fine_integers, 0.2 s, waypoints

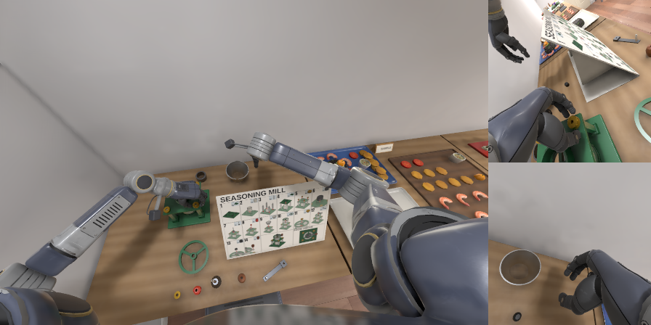R 523 -139 223, 0 0 -100, 93 -37 0, 32, tips 15 23 124, 24 70 125, 6 70 126, -10 40 66, -21 39 59. L 411 137 139, 0 0 -100, -14 99 0, 30, tips 15 -24 124, 24 -69 126, 6 -69 125, -10 -41 66, -22 -39 59. Base. Camera 108 -12 762, 61 -10 -79, -17 -99 0
52350,-13864,22259,-25929,-17685,-27,3171,1487,2340,12429,2351,7034,12510,625,6989,12557,-978,4040,6627,-2148,3902,5950,41093,13700,13947,-2248,31314,57,3035,1493,-2384,12432,2402,-6906,12552,648,-6932,12518,-1027,-4052,6592,-2174,-3932,5931,0,0,0

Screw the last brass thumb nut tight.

52345,-13863,22254,-25926,-17683,-14,3146,1499,2323,12434,2400,7084,12543,627,6983,12560,-981,4041,6580,-2120,3915,5904,41073,13623,13872,-8783,30162,57,3048,1507,-2376,12434,2404,-6899,12554,646,-6980,12520,-1029,-4040,6575,-2148,-3927,5888,6,-4,0
